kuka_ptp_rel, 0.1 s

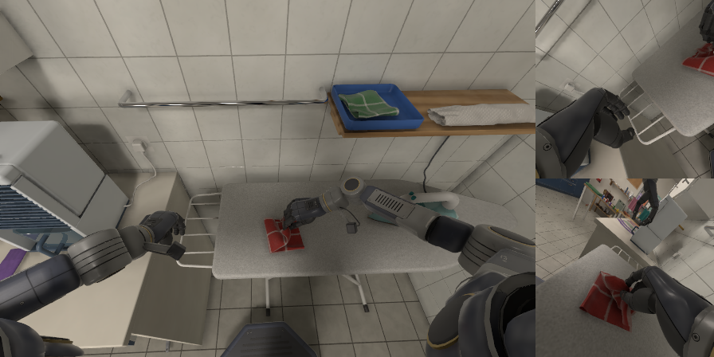R joints 54 59 -106 72 124 -56 -95, 440 -113 928, -1 30 -96, -3 96 30, 0, tips 20 59 119, 21 73 125, 4 44 124, -12 57 121, -27 59 109. L joints 85 75 -118 133 27 -57 58, 369 222 1041, 3 0 -100, -99 13 -3, 24, tips 15 -27 124, 21 -67 125, 4 -67 126, -13 -67 121, -28 -69 109. Torso joints 729. Base. Camera 110 -5 1586, 64 -4 -77, -7 -100 0

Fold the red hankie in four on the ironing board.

R: PTP_REL {A1 -0.09, A2 -0.08, A3 -0.08, A4 -0.24, A5 -0.15, A6 0.03, A7 -0.03}
L: GRIP(25.0)
